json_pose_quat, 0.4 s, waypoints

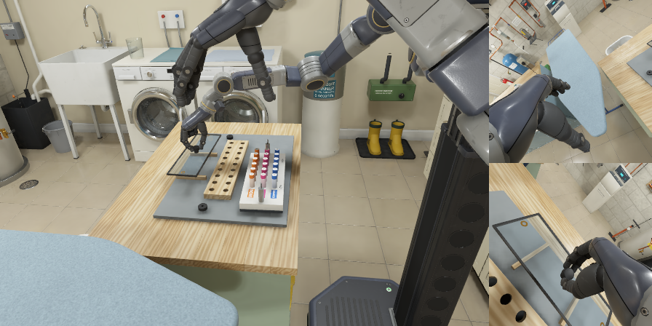R 665 -179 95, 0 0 -100, 94 33 0, 16, tips 15 31 124, 23 62 125, 5 62 126, -10 40 60, -21 39 54. L 421 362 471, 0 0 -100, -100 0 0, 96, tips 15 12 123, 21 -106 124, 4 -106 125, -13 -107 122, -28 -104 102. Base. Camera 321 816 627, 15 -85 -50, -99 -15 -5
{"right": {"position": [0.665, -0.179, 0.095], "rotation": [0.002, 0.579, 0.815, 0.000], "gripper": 0.016, "thumb": [0.015, 0.031, 0.124], "index": [0.023, 0.062, 0.125], "middle": [0.005, 0.062, 0.126], "ring": [-0.010, 0.040, 0.060], "little": [-0.021, 0.039, 0.054]}, "left": {"position": [0.421, 0.362, 0.471], "rotation": [0.002, 0.707, -0.707, -0.001], "gripper": 0.096, "thumb": [0.015, 0.012, 0.123], "index": [0.021, -0.106, 0.124], "middle": [0.004, -0.106, 0.125], "ring": [-0.013, -0.107, 0.122], "little": [-0.028, -0.104, 0.102]}, "base": [0.000, 0.000, 0.000]}

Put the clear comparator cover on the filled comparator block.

{"right": {"position": [0.599, -0.155, 0.151], "rotation": [0.001, 0.578, 0.816, -0.001], "gripper": 0.001, "thumb": [0.018, 0.059, 0.114], "index": [0.021, 0.049, 0.121], "middle": [0.006, 0.048, 0.119], "ring": [-0.010, 0.041, 0.057], "little": [-0.021, 0.041, 0.052]}, "left": {"position": [0.420, 0.362, 0.471], "rotation": [0.001, 0.707, -0.707, 0.000]}, "base": [0.000, 0.001, 0.000]}
